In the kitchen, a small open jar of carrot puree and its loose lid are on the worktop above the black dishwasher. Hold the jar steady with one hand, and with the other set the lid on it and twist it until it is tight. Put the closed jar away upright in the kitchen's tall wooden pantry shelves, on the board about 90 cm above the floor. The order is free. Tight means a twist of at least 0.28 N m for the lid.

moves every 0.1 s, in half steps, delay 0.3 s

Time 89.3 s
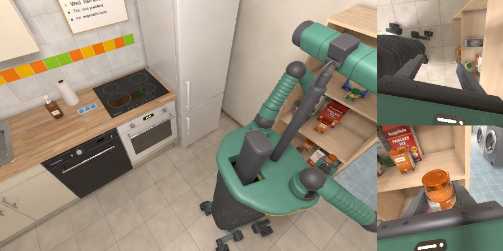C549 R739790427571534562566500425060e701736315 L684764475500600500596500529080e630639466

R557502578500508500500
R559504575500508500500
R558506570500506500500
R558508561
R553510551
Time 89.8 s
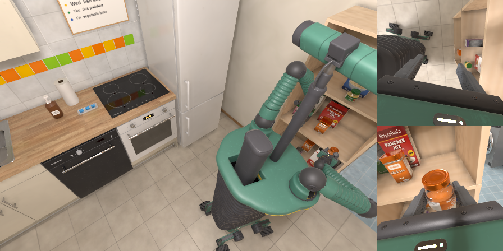C549 R753791444575534556560500420060e707741335 L684764475500600500596500529080e630639466

R552512544
R551514539
R552516537
R549516534
R535510525
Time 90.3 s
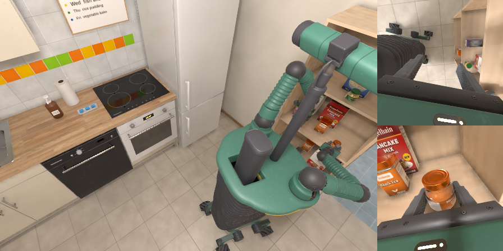C549 R768795460576534555559500419060e708742351 L684764475500600500596500529080e630639466

R523504513
R509500504
hold
hold
hold
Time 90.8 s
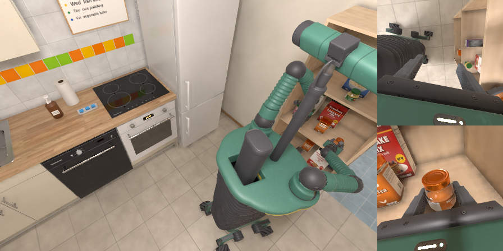C549 R778799467576534555559500419060e708743360 L684764476500600500596500529080e630639466

hold
hold
hold
R499494497
hold
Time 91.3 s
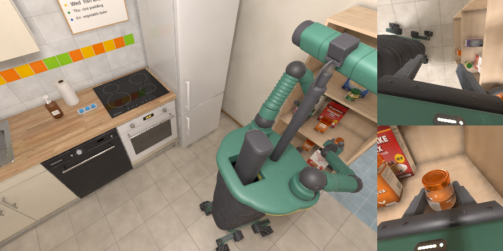C549 R778799467576534555559500419060e708743360 L684764476500600500596500529080e630639466

hold
R499496497
hold
hold
hold
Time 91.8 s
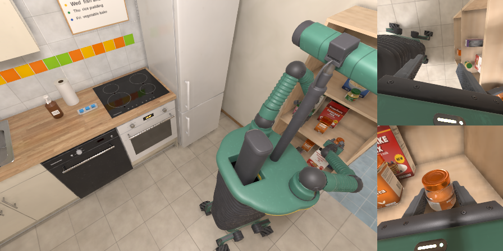C549 R778799467576534555559500419060e708743360 L684764476500600500596500529080e630639466

R498502499
R498506499
R496508499
R499506497
R499506497
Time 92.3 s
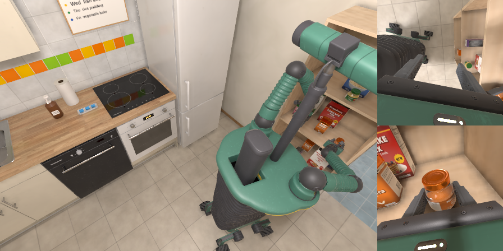C549 R778799467576534555559500419060e707744360 L684764475500600500596500529080e630639466

R499496497
hold
hold
hold
hold
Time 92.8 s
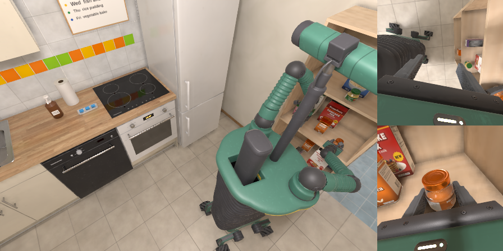C549 R778801466576534555559500419060e707744361 L684764476500600500596500529080e630639466

hold
hold
R498496499500500500531
hold
hold
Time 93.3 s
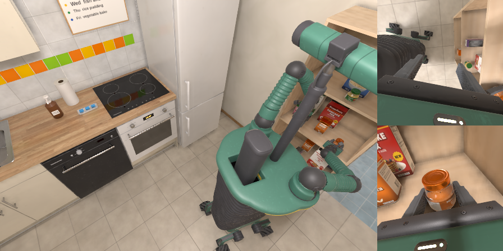C549 R778801466576534555559500419060e707744361 L684764476500600500596500529080e630639466

hold
hold
hold
hold
hold
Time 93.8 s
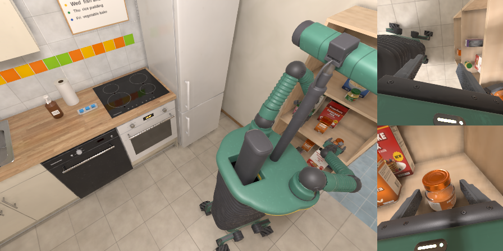C549 R778800467576534555559500419091e707744361 L684764476500600500596500529080e630639466

R495496496
R488496491
R481494484
R467492474
R457490468
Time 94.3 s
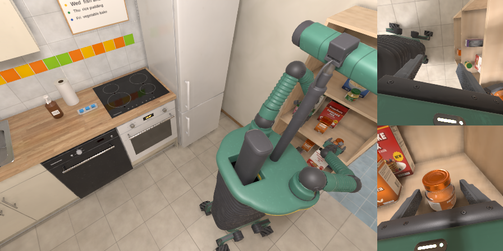C549 R777800466576534555559500419091e707744360 L684764476500600500596500529080e630639466

R452488464
R446486462
R439484457
R435480453
R430478449
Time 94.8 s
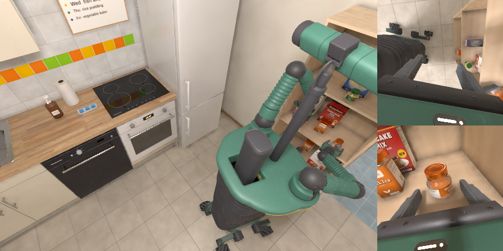C549 R768799459576534555559500419091e707745349 L684764475500600500596500529080e630639466

R428476448
R427476450
R436478456
R455484467
R473490481
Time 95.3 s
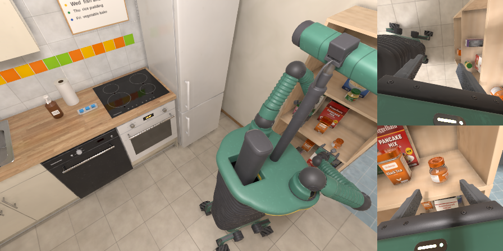C549 R750794446576535555559500419091e705745334 L684764475500600500596500529080e630639466

R488494491
hold
hold
hold
hold
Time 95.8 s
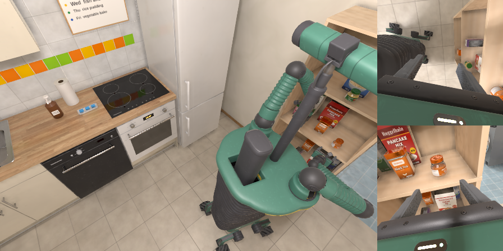C549 R742792440576534555559500419091e704744330 L684764475500600500596500529080e630639466

R496498500
hold
R497498501
hold
hold
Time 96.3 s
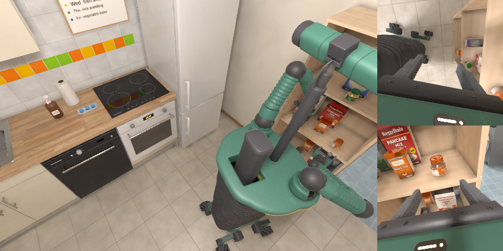C549 R741792440576534555559500419091e703745330 L684764475500600500596500529080e630639466

hold
hold
hold
hold
hold
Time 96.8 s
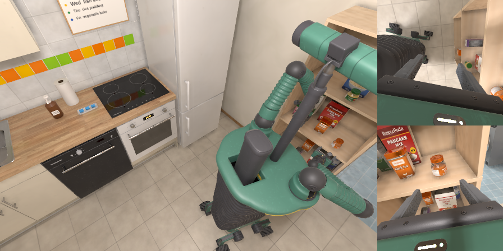C549 R742792440576534555559500419091e703745330 L684764475500600500596500529080e630639466

hold
hold
hold
hold
hold
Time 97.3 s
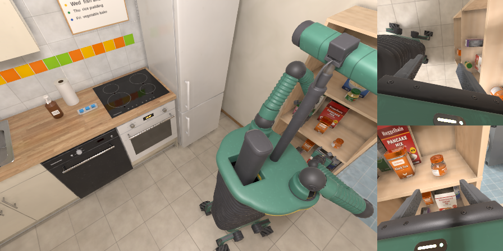C549 R742792440576534555559500419091e703745330 L684764475500600500596500529080e630639466

hold
hold
hold
hold
hold
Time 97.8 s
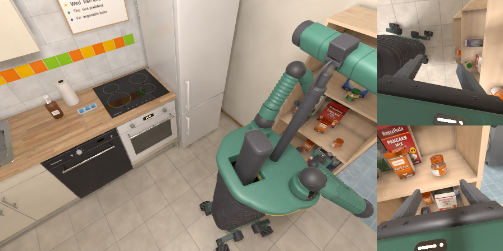C549 R742792440576534555559500419091e703745330 L684764475500600500596500529080e630639466

done
